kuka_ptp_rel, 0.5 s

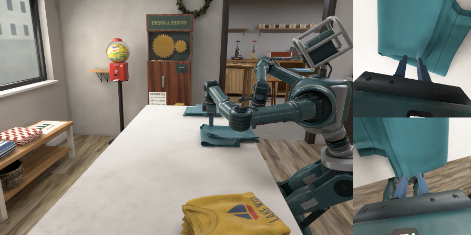R joints 117 -8 -101 102 -72 85 80, 309 73 885, 16 -21 -96, 40 -88 26, 26. L joints 80 41 -67 93 -90 92 -106, 511 161 889, 7 -26 -96, -39 88 -27, 26. Torso joints 267. Base. Camera 36 1426 1296, 46 -85 -27, -88 -48 0

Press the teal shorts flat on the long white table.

R: PTP_REL {A1 -1.08, A2 9.64, A3 1.87, A4 5.60, A5 -0.51, A6 -3.64, A7 -2.53}
R: GRIP(11.9)
L: PTP_REL {A1 4.79, A2 -8.64, A3 -3.27, A4 -7.58, A5 -1.22, A6 7.19, A7 2.01}
L: GRIP(11.9)
